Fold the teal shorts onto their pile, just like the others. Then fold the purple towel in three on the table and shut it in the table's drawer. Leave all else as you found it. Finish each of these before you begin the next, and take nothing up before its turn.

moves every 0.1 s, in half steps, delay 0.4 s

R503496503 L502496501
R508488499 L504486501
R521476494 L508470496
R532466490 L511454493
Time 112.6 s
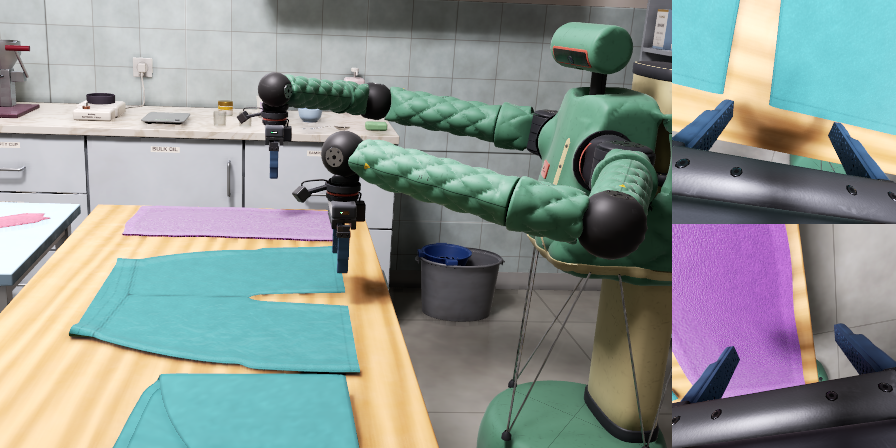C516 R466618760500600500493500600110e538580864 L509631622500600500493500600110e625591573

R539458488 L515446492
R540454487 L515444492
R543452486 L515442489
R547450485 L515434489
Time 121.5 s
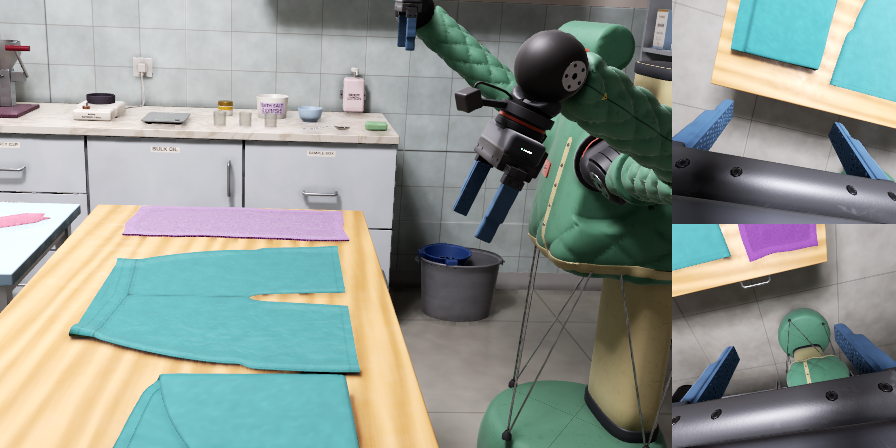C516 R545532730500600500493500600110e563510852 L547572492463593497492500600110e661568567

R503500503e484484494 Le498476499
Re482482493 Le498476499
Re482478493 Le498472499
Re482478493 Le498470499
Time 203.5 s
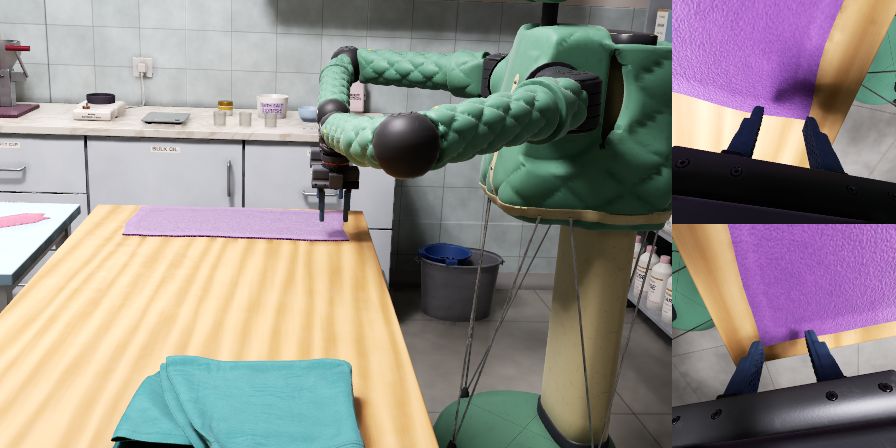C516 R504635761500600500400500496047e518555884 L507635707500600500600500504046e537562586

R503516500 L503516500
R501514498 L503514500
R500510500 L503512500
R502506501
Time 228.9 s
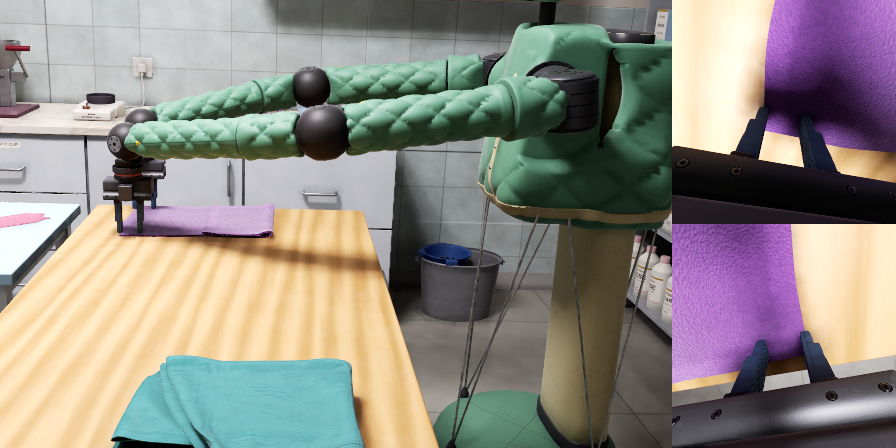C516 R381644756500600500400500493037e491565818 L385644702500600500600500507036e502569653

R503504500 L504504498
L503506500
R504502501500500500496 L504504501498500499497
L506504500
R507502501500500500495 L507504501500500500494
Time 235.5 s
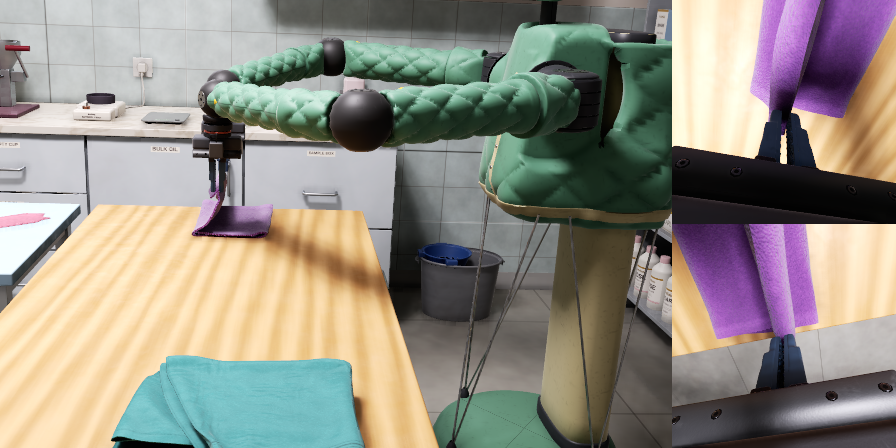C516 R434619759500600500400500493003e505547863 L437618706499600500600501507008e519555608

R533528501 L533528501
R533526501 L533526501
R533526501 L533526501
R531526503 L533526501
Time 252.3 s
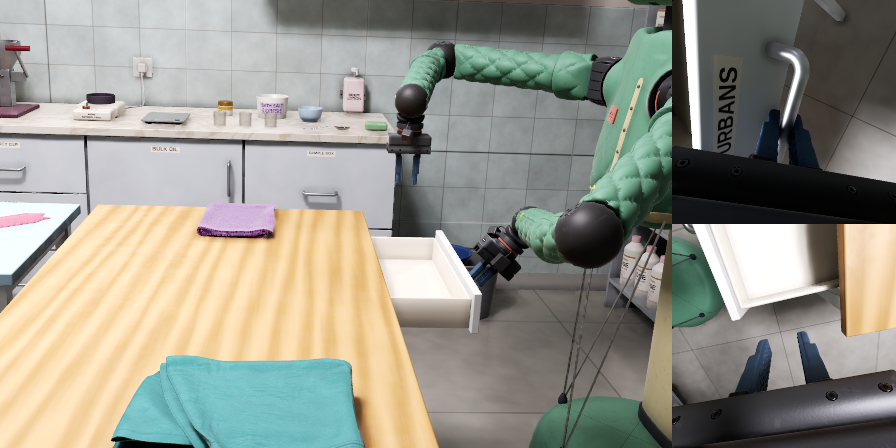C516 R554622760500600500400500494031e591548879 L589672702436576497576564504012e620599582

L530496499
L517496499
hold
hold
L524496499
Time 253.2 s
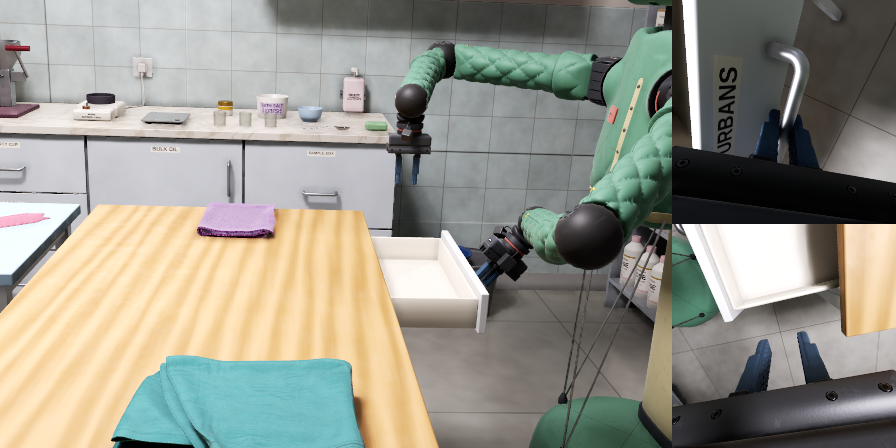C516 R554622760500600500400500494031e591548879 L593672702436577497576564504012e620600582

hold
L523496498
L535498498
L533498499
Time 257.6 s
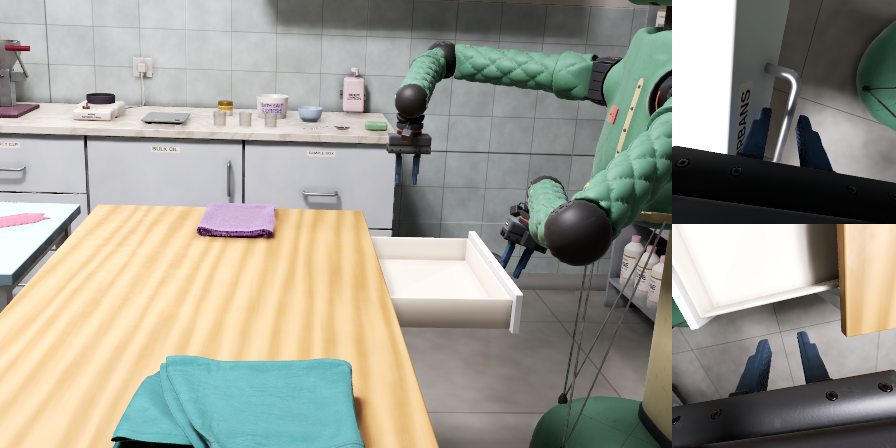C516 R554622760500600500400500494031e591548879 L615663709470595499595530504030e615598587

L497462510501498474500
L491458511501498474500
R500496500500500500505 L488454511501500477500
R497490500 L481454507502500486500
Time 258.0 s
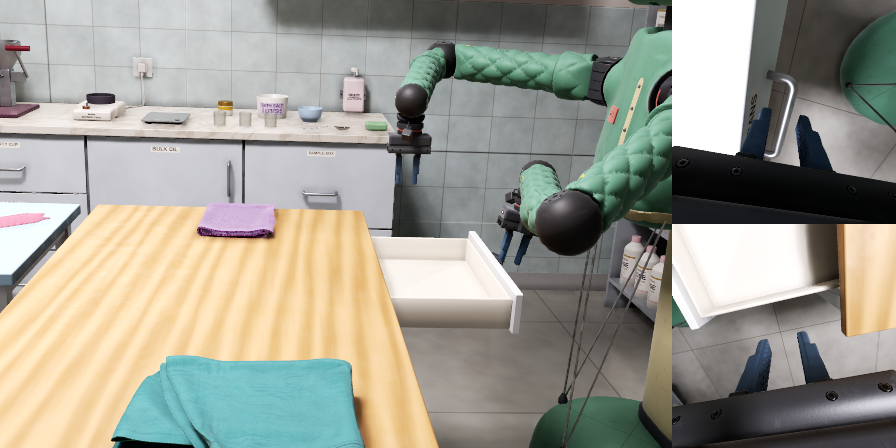C516 R554622760500600500400500494031e591548879 L616656711479598499598521504030e611595588

R493482502500500500503 L474454507501500496503
R490476502 L468452504
R486472504500500500504 L462450502500500500506
R483470504 L453450500e490462499
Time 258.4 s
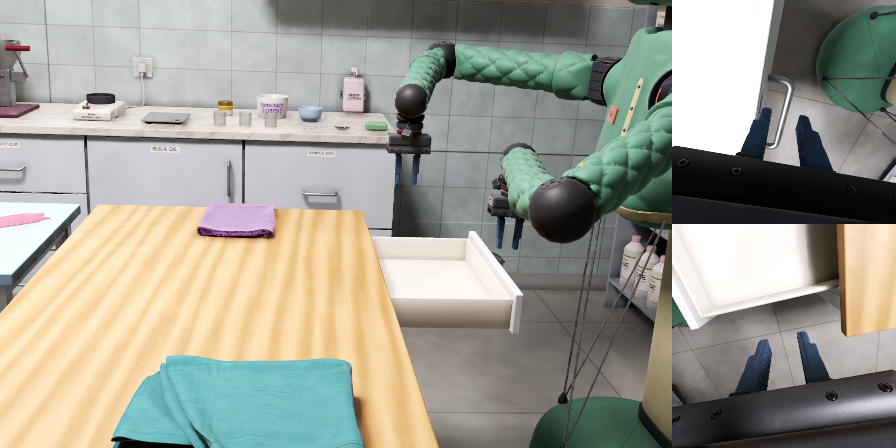C516 R554622760500600500400500494036e591548879 L613648714498600500600502505030e608589589

R483468504500500500503 L450450497500498500507e491460498
R482464503 L440446494
R481464505502500501503 L440446491500500500506
R481462505 L434444489
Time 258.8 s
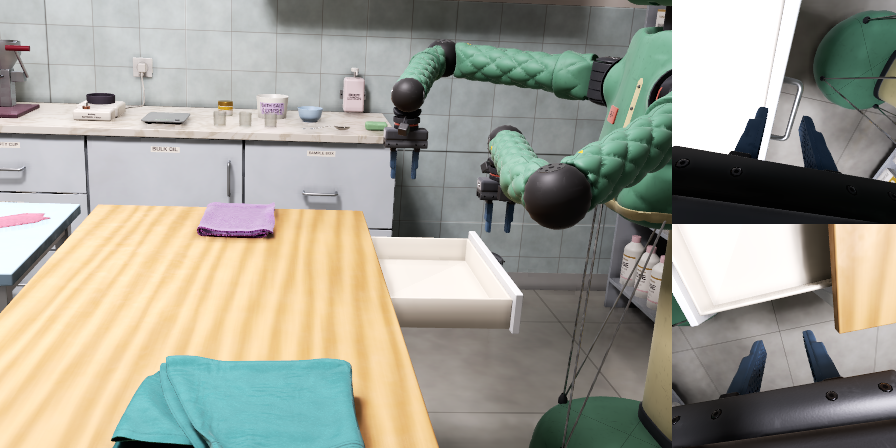C516 R551617761500600500400500494043e592546879 L606638715500600500600500505037e606583590

R481462505500500500504 L429444485500500503507
R479460506e497486495 L426442482
R479460506500498500503e495482491 L426442479500498500504
R481462505 L427442481
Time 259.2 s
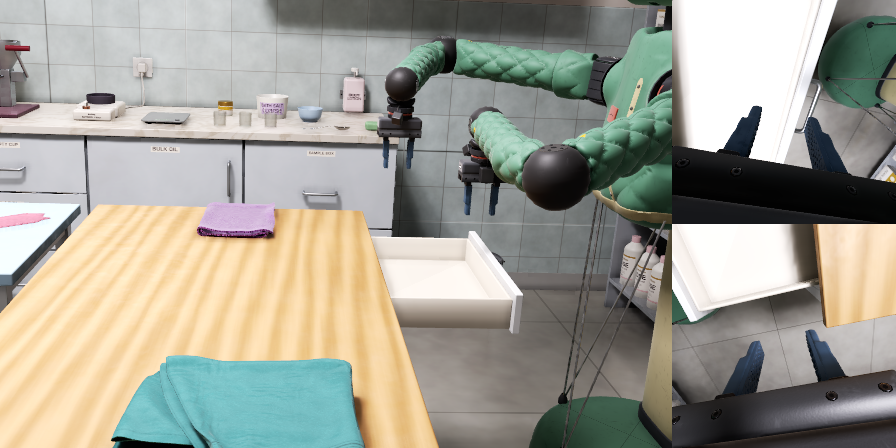C516 R547611762500600500400500494049e592543879 L594627714501600500600499506050e604574589

R481464505499500502503 L429442479500500500503
R482466506 L430444478
R482466506500500500504 L431446479e493472505
R485468503 L436446480
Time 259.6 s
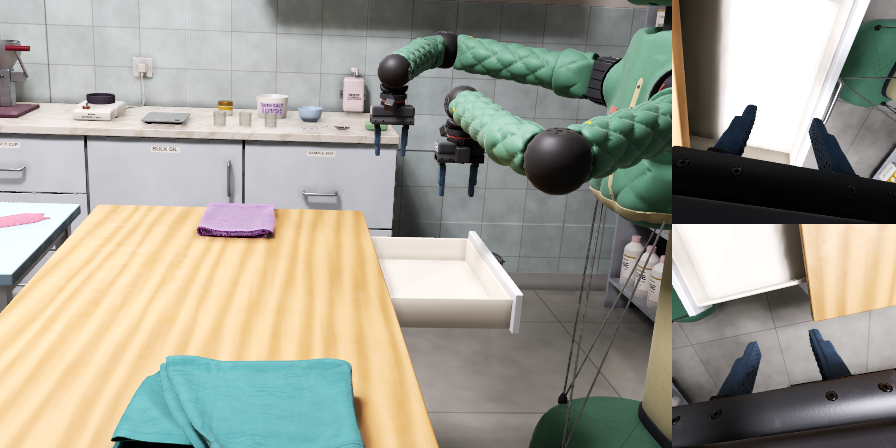C516 R542603763500600500400500494056e592539879 L577615710500600500600500506061e604566588

R486472504502500501503 L440448478
R489476504 L449456480
R490478502500500500500 L458464485
R496484502 L476476491
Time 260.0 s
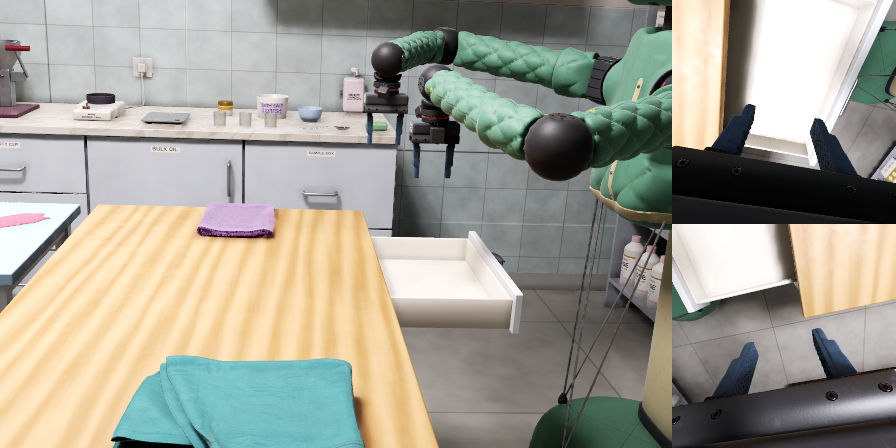C516 R537596764500600500400500493063e592537879 L561603705501600500600499506064e604560588

hold
hold
hold
hold
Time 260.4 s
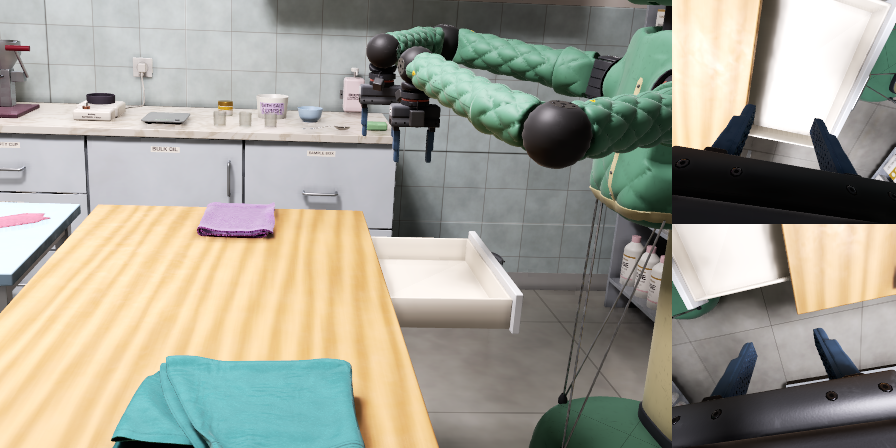C516 R534591765500600500400500493066e592535878 L549594701501600500600499506064e603555589

hold
R501498498
R501500498
hold
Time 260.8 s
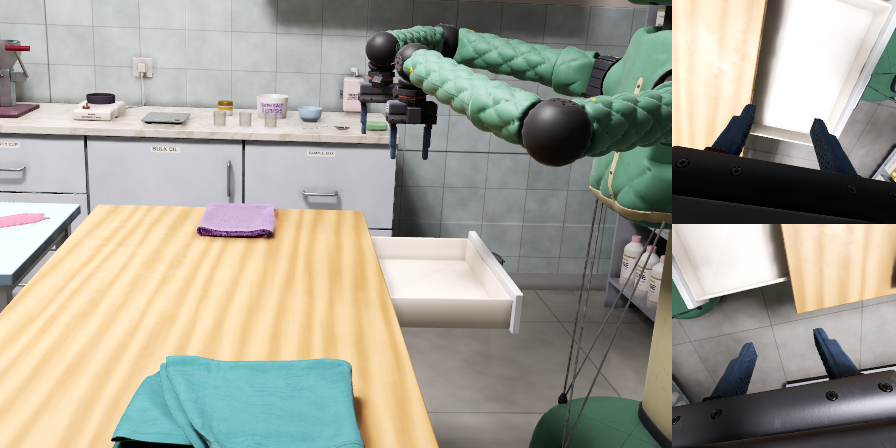C516 R534590765500600500400500493066e592535878 L548593701500600500600500506064e603555589

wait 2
R481498497 L476498503
R460500495 L451500506
R444504495e474506465 L434502507e473502535
R440506494e473506461 L427504509e471500538
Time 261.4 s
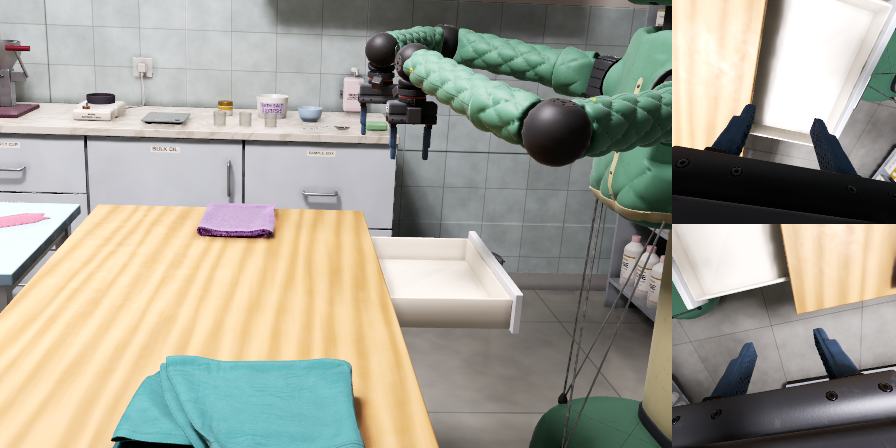C516 R534591765500600500400500493066e592535878 L548593701500600500600500506064e603555589

R434506494e469510456 L420504508e469504547
R430508493e468516455 L416506510e463508550
R426510495e467514452 L413508510e463508553
R424516494e466520448 L410510511e462510557
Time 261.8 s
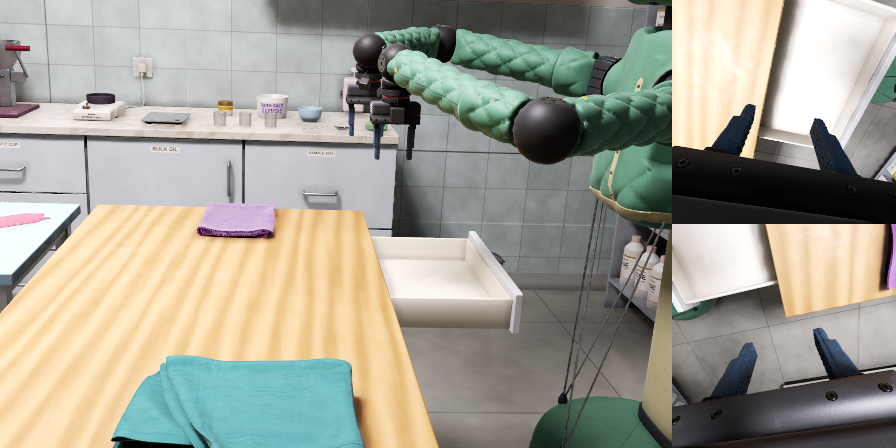C516 R524592764500600500400500493066e589535874 L537594702501600500600499506064e599555593

R424518494e464520441 L410514511e464510564
R424520494e465522439 L410518511e465512567
R423520492e465524436 L409520509500498503500e462514570
R424524494e464526434 L411522509e464514571
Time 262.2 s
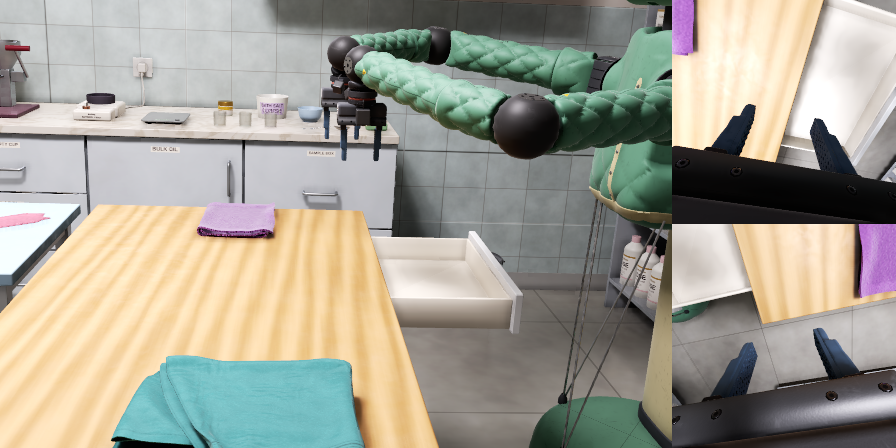C516 R508594763501600500400501493066e584536867 L518596704501600500600499506064e593554602

R427528494e464528428 L414526509e466514578
R434530494e467532430 L421528507
R437530494e468536429 L425530508
R440534494e469532425 L431532507
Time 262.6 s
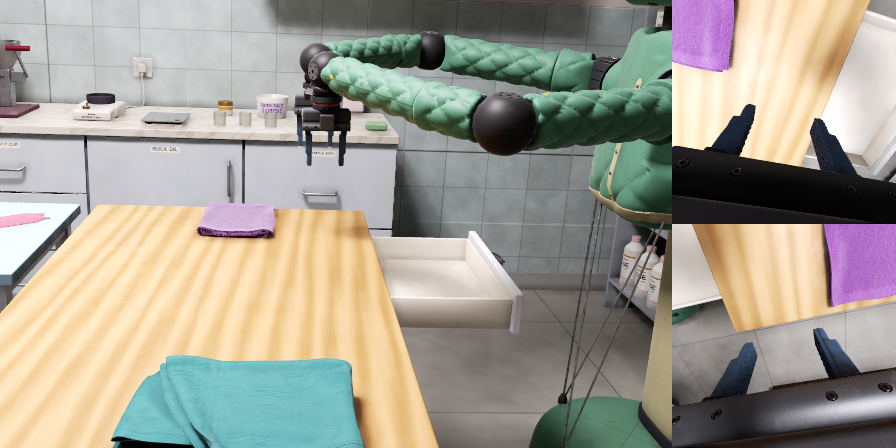C516 R490600762501600500400501493066e578539857 L497600707501600500600499507064e586555614

R445536493 L438534505
R450536494 L441536505
R457538495 L449536504
R461540496 L456540502
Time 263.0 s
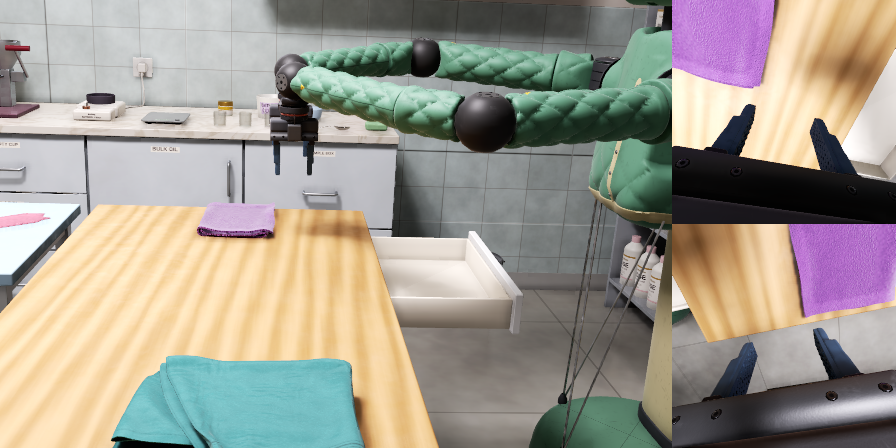C516 R475607761501600500400501493066e573543845 L480607708501600500600499507064e580557628

R466540497 L462540502e486520579
R471538497 L467540501
R477538496 L475536502
R481538497 L479538503
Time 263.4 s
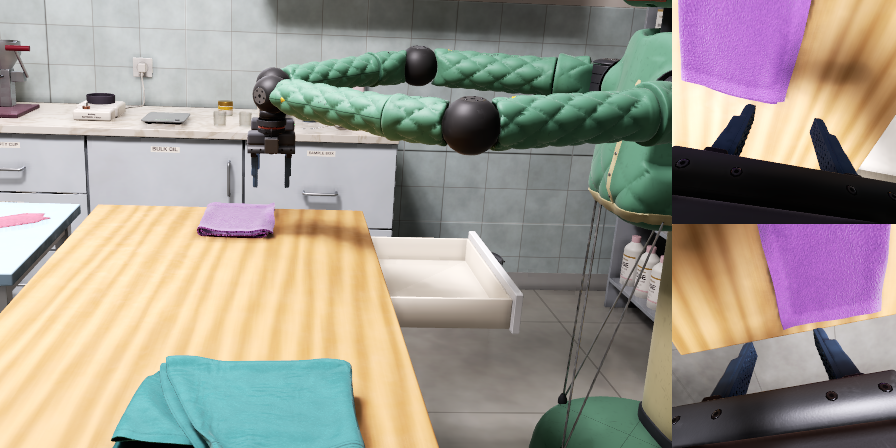C516 R464616760501600500400501493066e569549834 L467616710501600500600499507064e576560640

R484536497 L484536500
R488534495 L489536501
R494530498 L491530498
R497528497 L494528500
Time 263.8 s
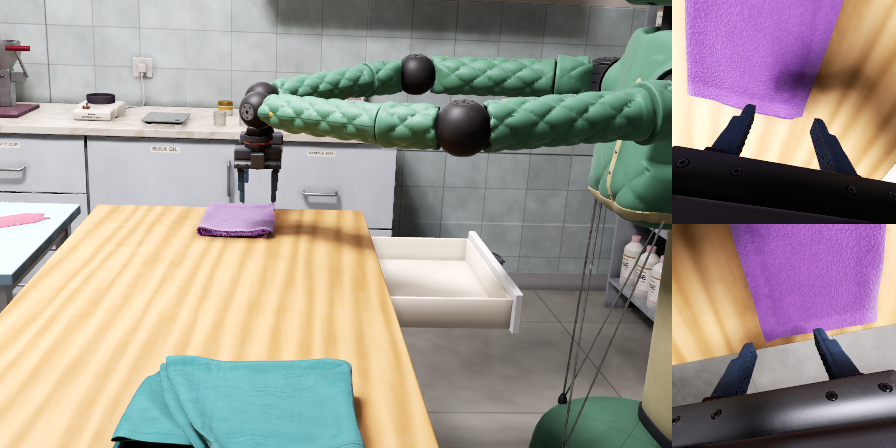C516 R457626760500600500400500493066e567554826 L459625710500600500600500507064e573564651

R498524499 L498526499
R498522499 L501524498
R500520500 L503520500
R503518500e495522454 L504516498
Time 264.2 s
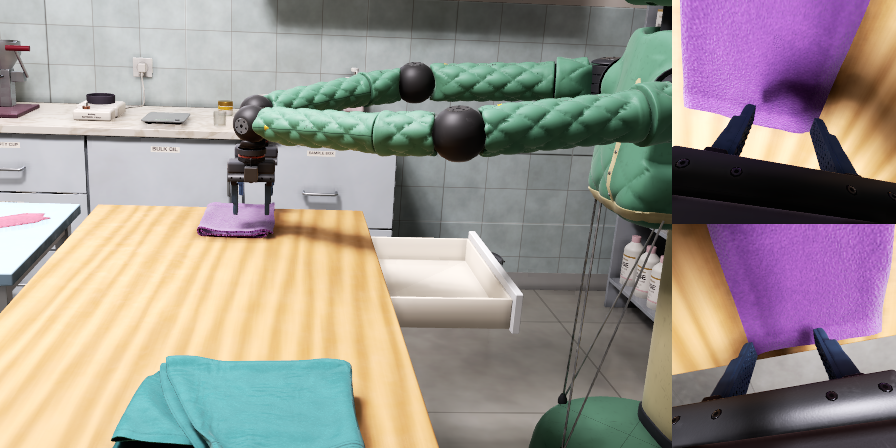C516 R454634759500600500400500493066e566559821 L456633710500600500600500507064e573568657

R503510500 L504510498
R503504500 L506506500
R504506498 L506504500
R504506498 L504506498
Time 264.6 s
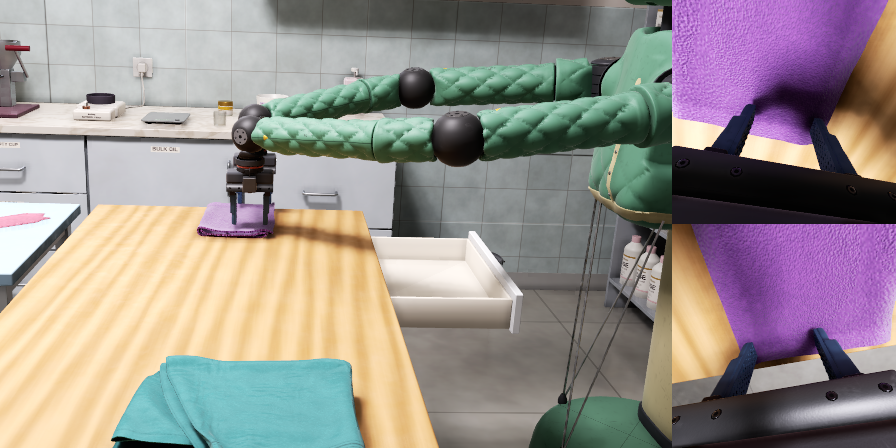C516 R454639759500600500400500493066e566563819 L455639711500600500600500507064e573571660

R504506498 L504506498
R503506500 L506506500500500500503
L504502498500500500503
hold
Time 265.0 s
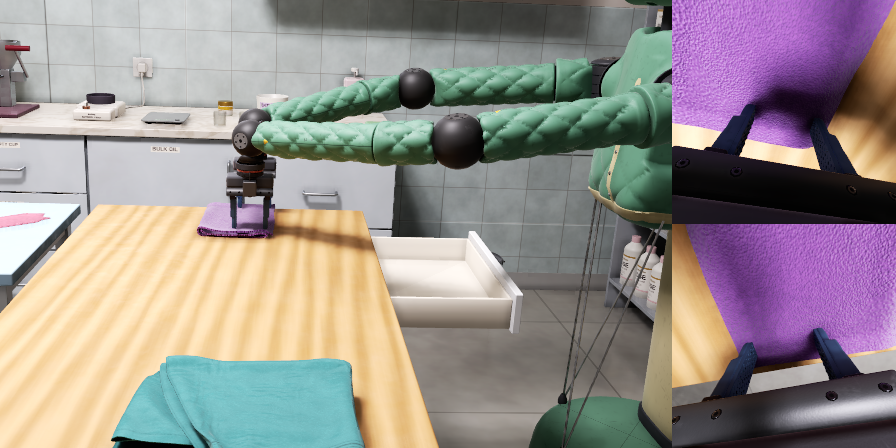C516 R454642759500600500400500493066e566563819 L455641710500600500600500507064e573572660

L504500498500500500497
hold
hold
hold
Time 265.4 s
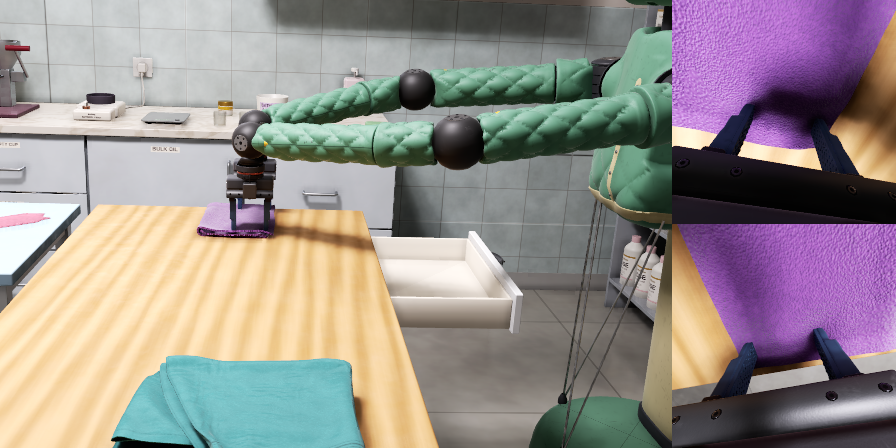C516 R454643759500600500400500493066e566564818 L455642710500600500600500507067e573573661

L504500498
R504502498 L504502498
R504506498 L504504498500500500503
R504508498 L504506498
L504506498
R503508500500500500495 L504506498501500498495
R501508498 L501506498
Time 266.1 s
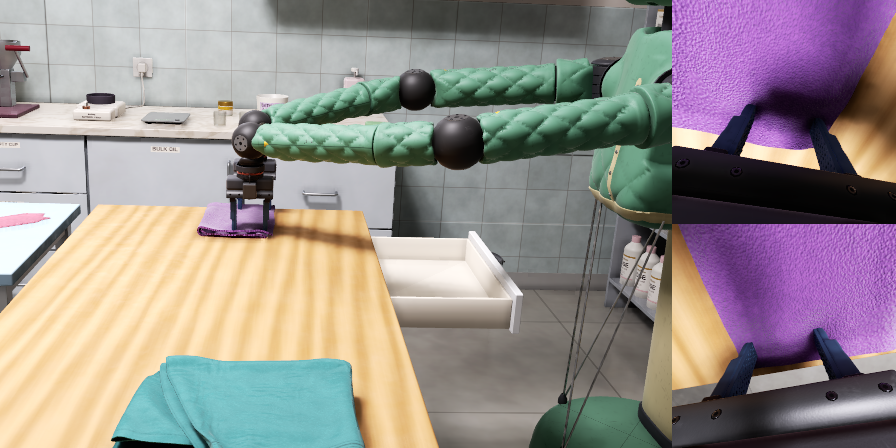C516 R454643759500600500400500493066e565564818 L455643711500600500600500507064e573573662

R501506498500500500490 L501506498500500500492
R500506497 L501506498
R498506499500500500493 L503504497500500500494
L501504498
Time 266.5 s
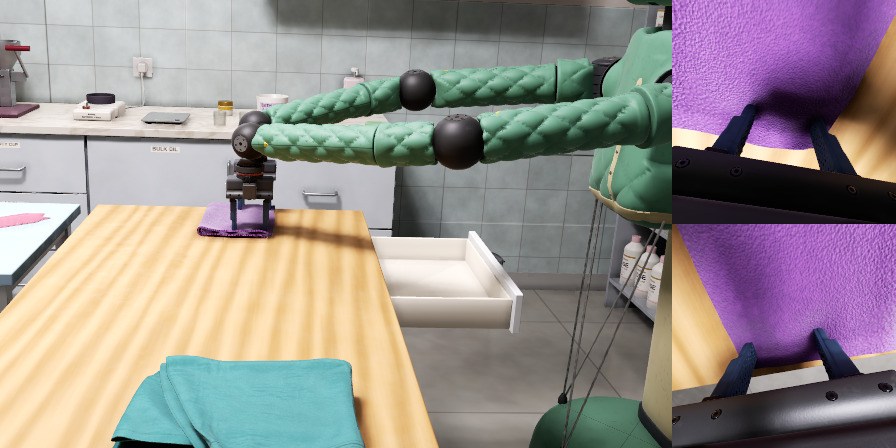C516 R454643759500600500400500494066e565565818 L455643710500600500600500507062e573573662

R500506500500500500495 L501506498500500500494
R500506500 L501504498
R500506500503500500494 L503504497500500500494
L501506496
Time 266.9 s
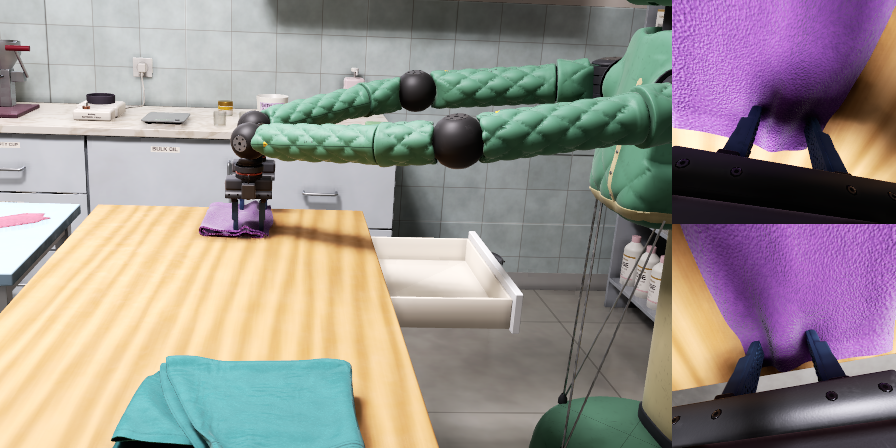C516 R453643759500600499400500493050e565565816 L454643711500600500600500507050e573573664

R500506500500500500494 L501506496500500500494
R500506500
R500506500500500500494 L503506497500500500494
hold
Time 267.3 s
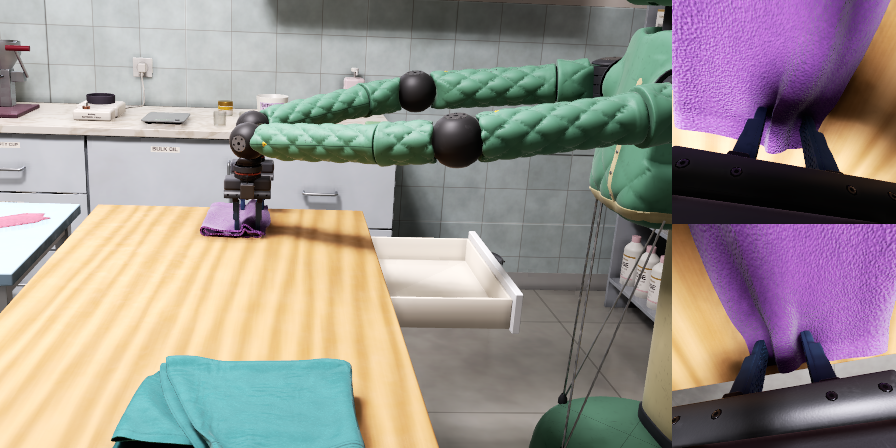C516 R452643759500600500400500493039e565565815 L454643711500600500600500507039e573573665

R500506500500500500494 L503504497500500500494
R498506499
R498508499502500501490 L503506497500500500490
R496506499502500501490 L498506496500500500490
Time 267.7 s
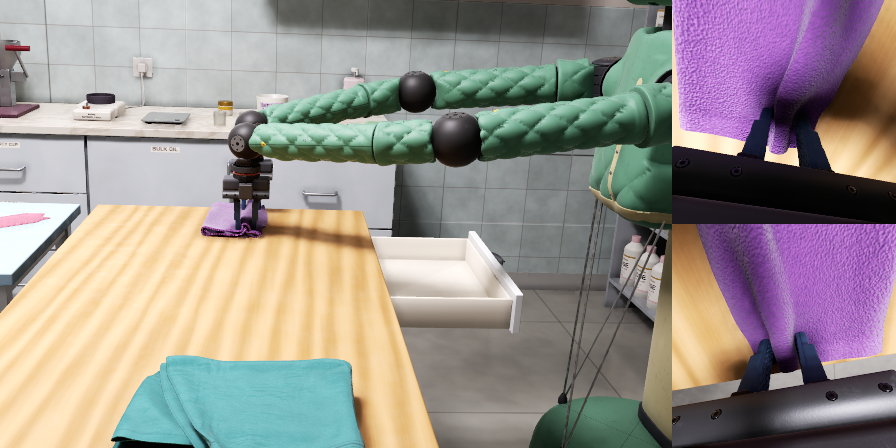C516 R451643759500600500400500493028e565565814 L453643710500600500600500507028e572573667

R496506499500500500492 L497506497500500500492
R497508500500500500492 L500506497500500500492
R502506501500500500493 L505506497502500501494
R503506500502500501493 L508506496502500501494
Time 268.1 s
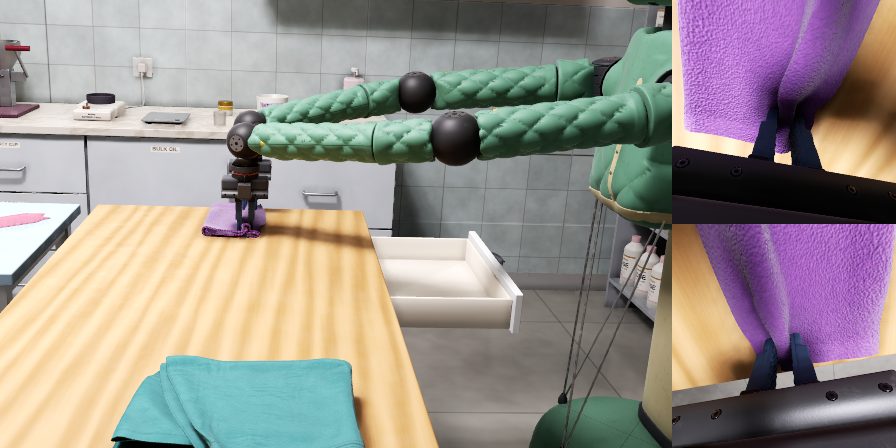C516 R450643759500600500400500493016e565566812 L452643710500600500600500507016e572573669

R503508500502500501494 L509506495499500502494
L509506495499498502500
hold
hold
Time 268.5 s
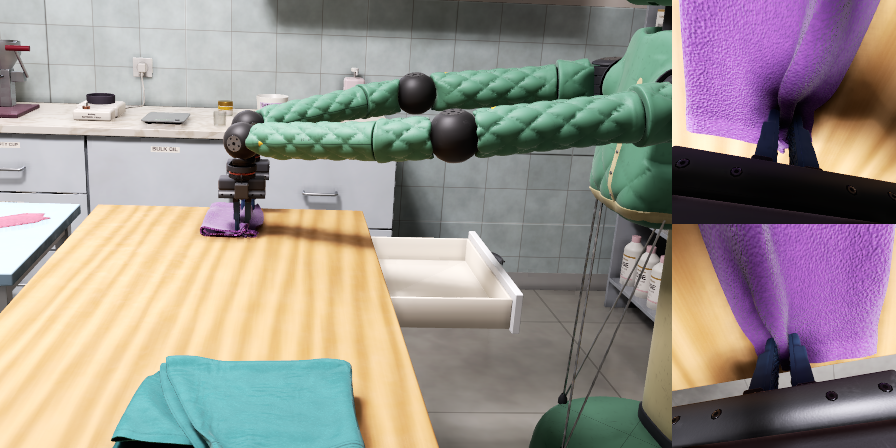C516 R449643759501600500400501494013e565566810 L451643710501600500600499506012e572572674

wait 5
R504504501 L508502496
R504498501 L508498496
R503492500 L508490496
R504482501 L508480496
R506470500 L508470496
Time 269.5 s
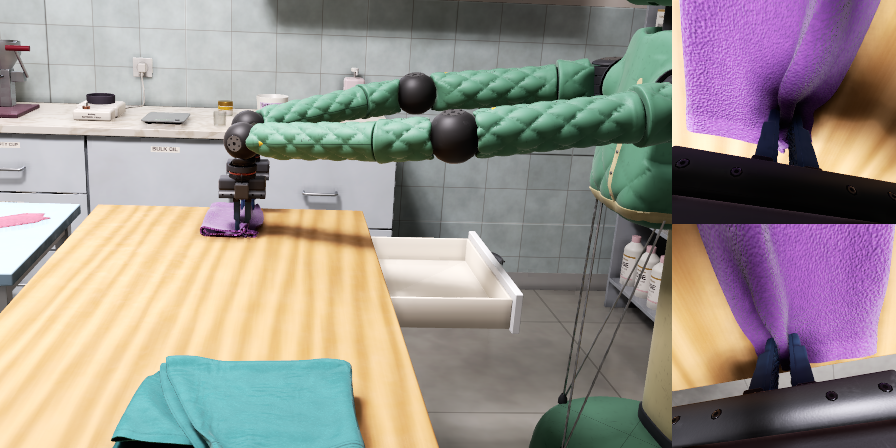C516 R449643759500600500400500494013e565566810 L451643710500600500600500507012e572572673

R506462500 L510462498
R506456500 L511456496
R506452500 L510452498
R504452498e496490455 L507450498e496474554
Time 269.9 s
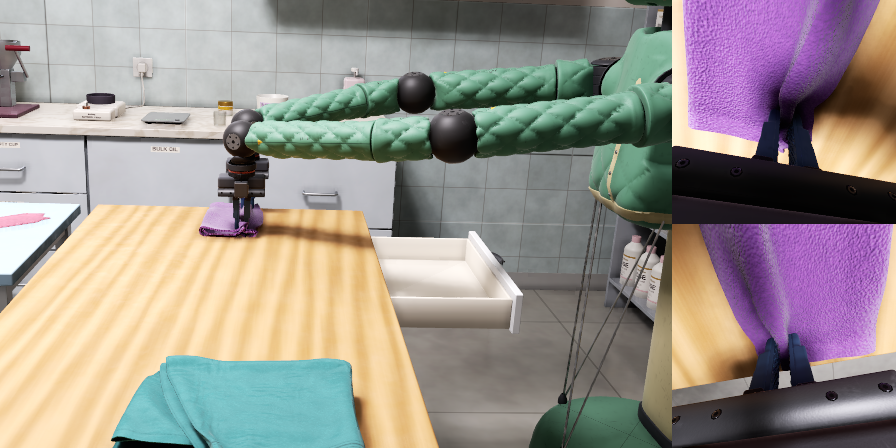C516 R449642759500600500400500494012e565565811 L450641710501600500600500507011e572571672

R504454498e493490452 L508452499
R504446498e495490459 L505446497
R506448500e495494459 L508448496
R510450498 L514450496
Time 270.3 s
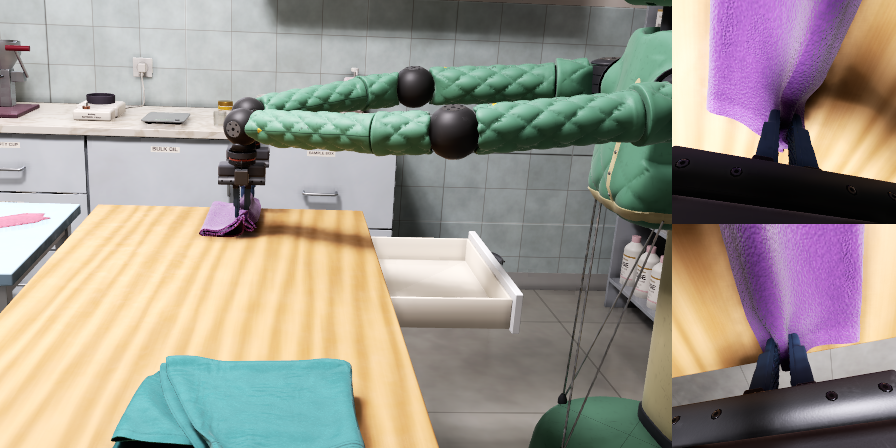C516 R449634759500600500400500494012e565561814 L451634710500600500600500507011e572568668

R514450496 L516448493
R518454494 L519456493
R518454491 L519456493
R521458491 L521460491
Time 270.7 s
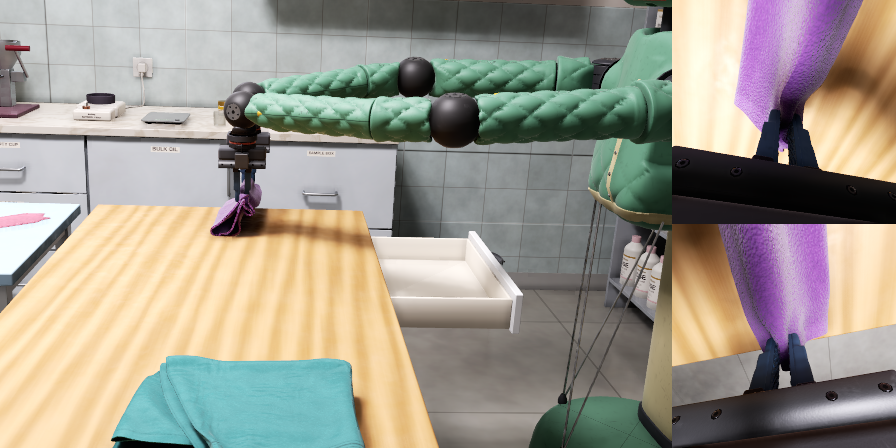C516 R449623759500600500400500494012e565555815 L451623710500600500600500507011e571561666

R521464491 L522462490
R521468491 L521468491
R519472493e495494475 L519474493
R514480496e495500472 L515482494
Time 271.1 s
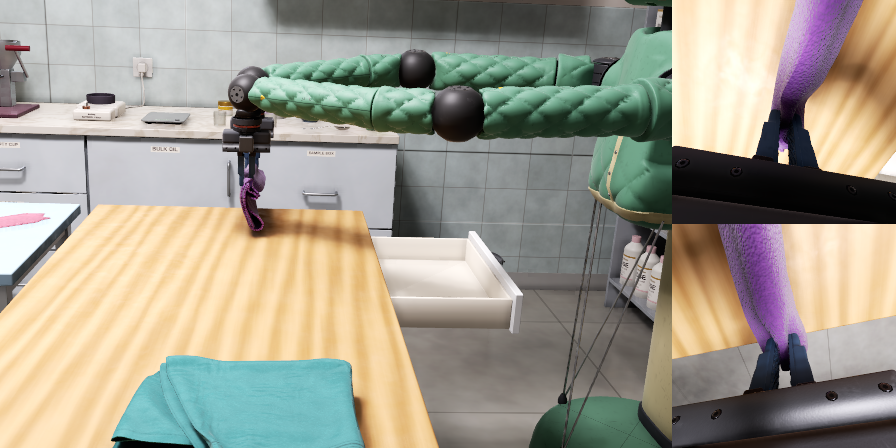C516 R452613758500600500400500494012e565550819 L454613709500600500600500507011e572557658

R511486496 L509486495
R507494498 L507492498
hold
hold
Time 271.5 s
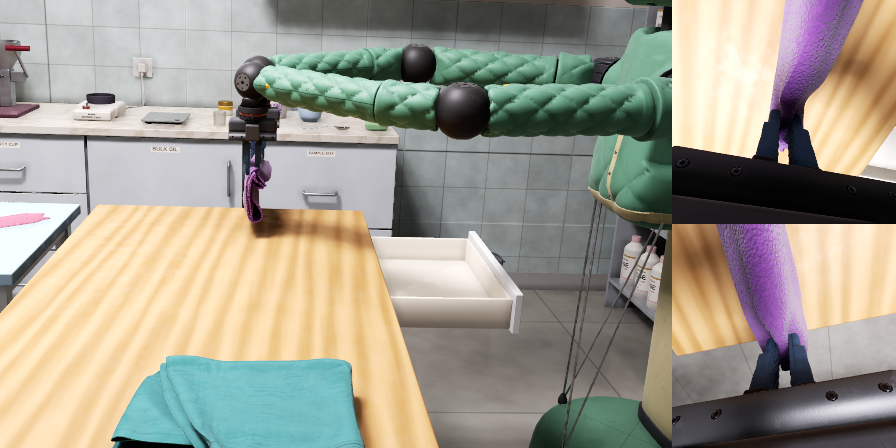C516 R456607756500600500400500494012e566546822 L457607707500600500600500507011e573555651

hold
hold
hold
hold
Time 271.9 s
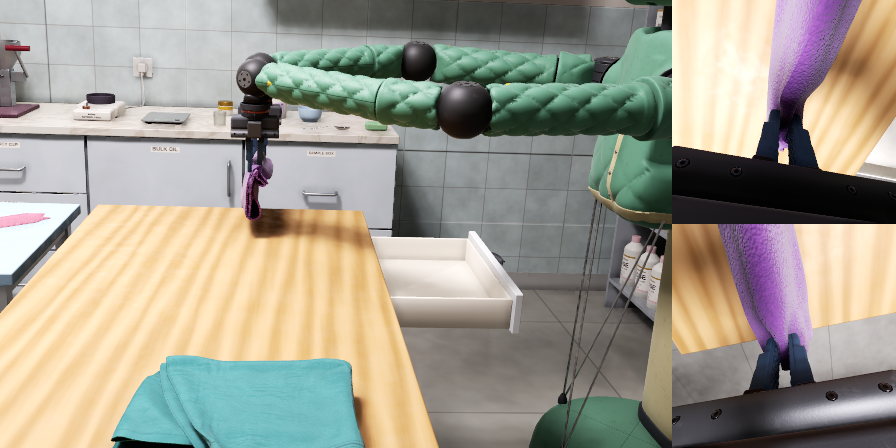C516 R457606756500600500400500494012e566545823 L458605707500600500600500507011e573554650

hold
hold
hold
hold
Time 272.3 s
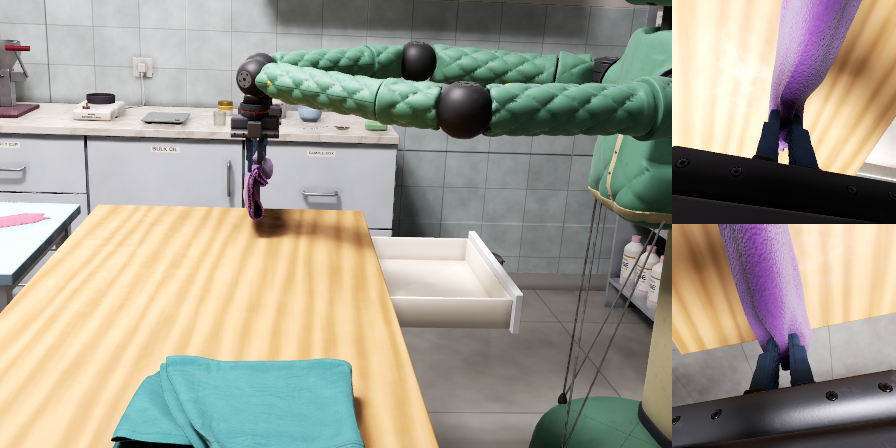C516 R457606756500600500400500494012e566545823 L458605707500600500600500507011e573554650

hold
hold
hold
hold
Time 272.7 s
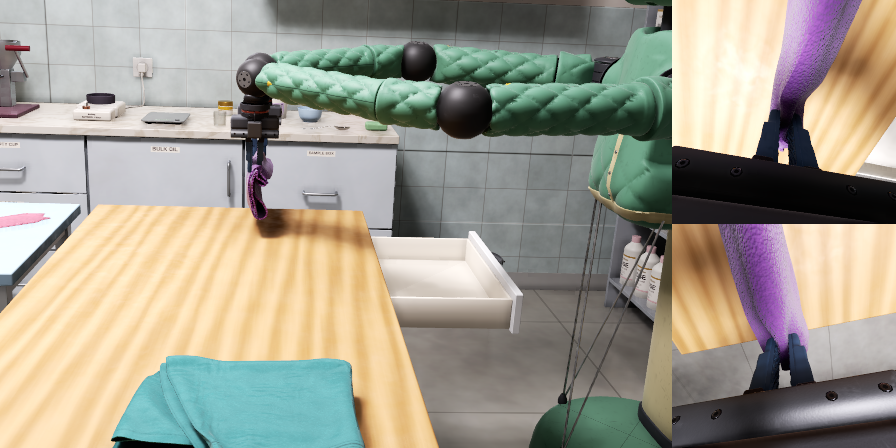C516 R457606756500600500400500494012e566545823 L458605707500600500600500507011e573554650

hold
hold
hold
hold
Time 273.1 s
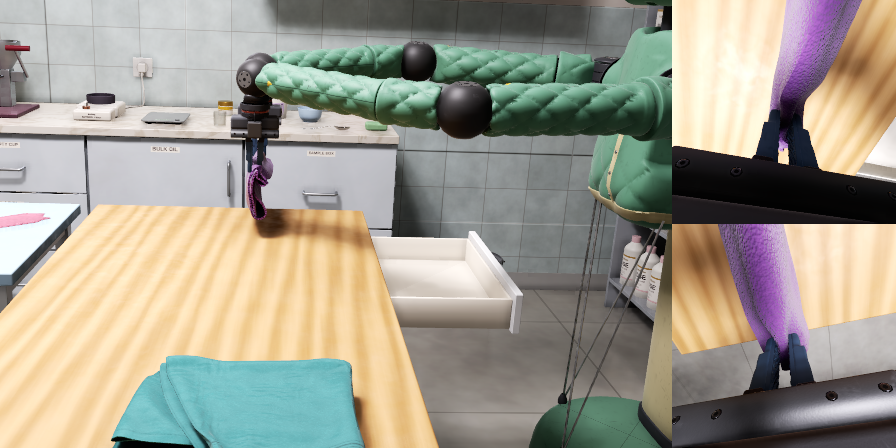C516 R457606756500600500400500494012e566545823 L458605707500600500600500507011e573554650

hold
hold
hold
hold
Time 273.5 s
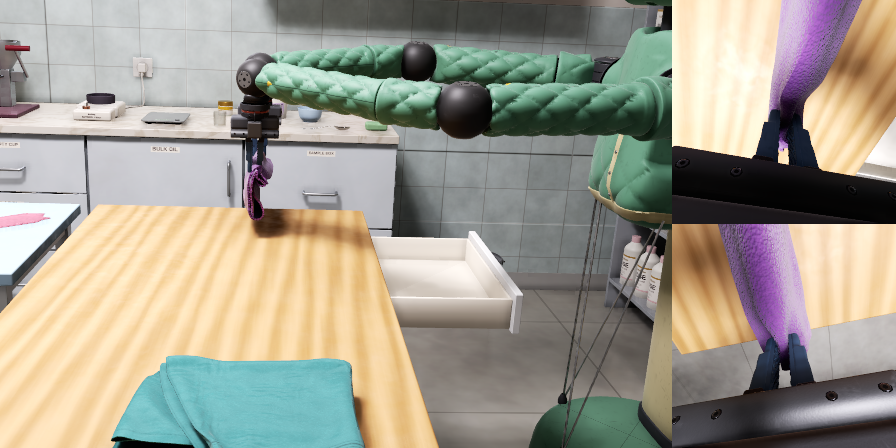C516 R457606756500600500400500494012e566545823 L458605707500600500600500507011e573554650

hold
hold
hold
R523494491 L523494491
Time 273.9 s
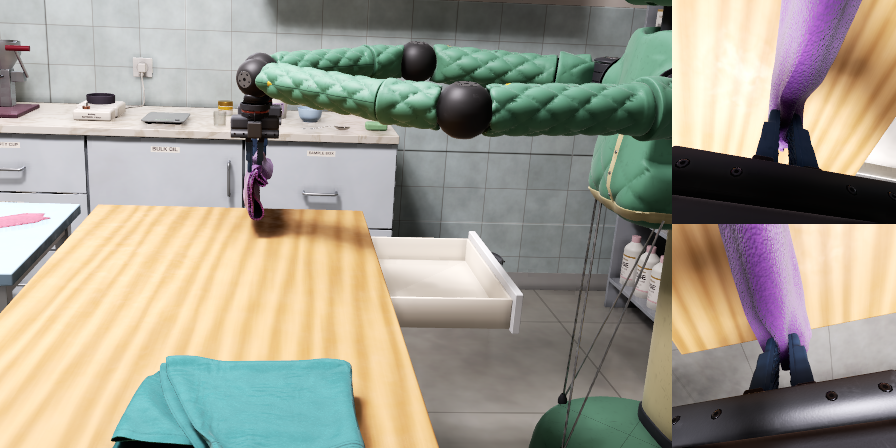C516 R457606756500600500400500494012e566545823 L458605707500600500600500507011e573554650

R544492485 L543494484
R556490480 L556492477
R562490476 L562490476e516512450
R565490476 L566492474e518512447
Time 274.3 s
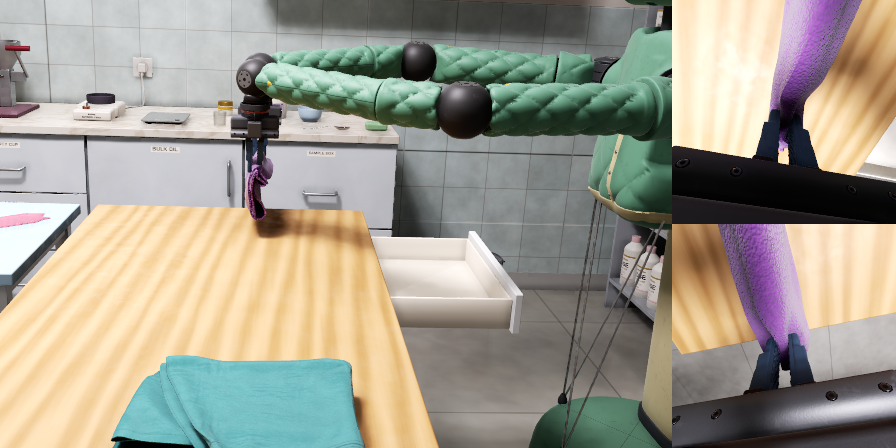C516 R457606756500600500400500494012e566545823 L458605707500600500600500507011e573554650

R567490476 L567494476e517512449
R570494475e502508510 L570494475e520514449
R572492474e504498508 L572490474e523512451
R574486474e502496510 L576488472e525508445
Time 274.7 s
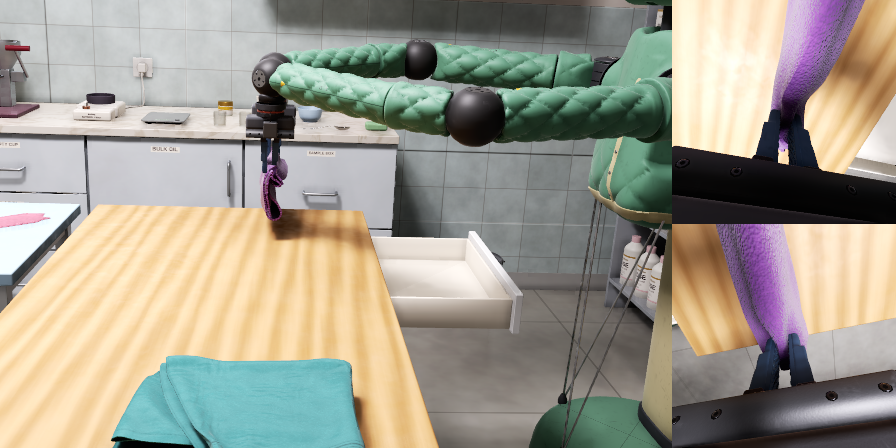C516 R468605752500600500400500494012e568543831 L469604703499600500600501507011e577555634

R578494472e500510506 L580494470
R576490472e502508507 L577492471
R574492474e500506503 L576494472
R573494475e502504504 L573494475
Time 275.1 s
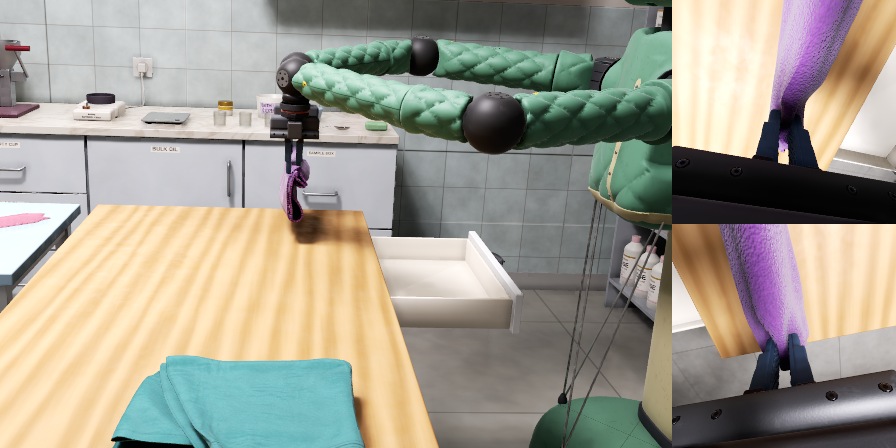C516 R482603746500600500400500494012e571541839 L483603698499600500600501507011e583556618

R570496475e500506500 L573494475
R567494476e500504500 L569494477
R569494477 L567496476
R562496479 L562498479
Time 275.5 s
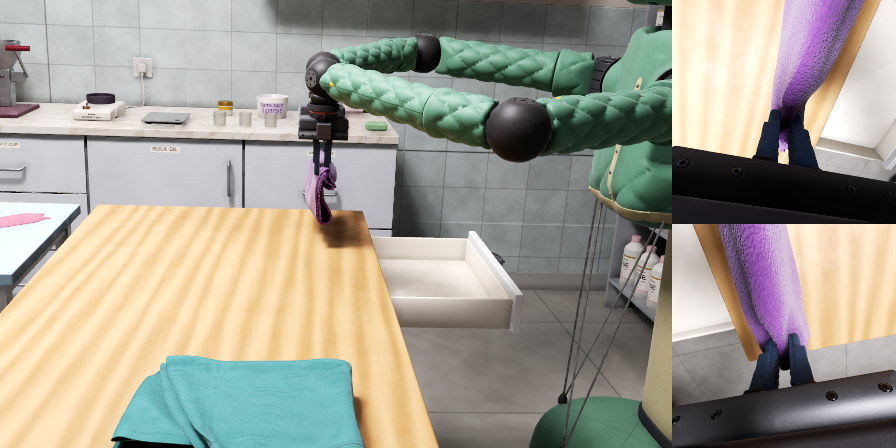C516 R499602740500600500400500494012e572540844 L500602692499600500600501507011e592556604

R558500481 L559500482
R554502483 L555502484
R551504486e496504492 L551504483
R548506486 L547504485
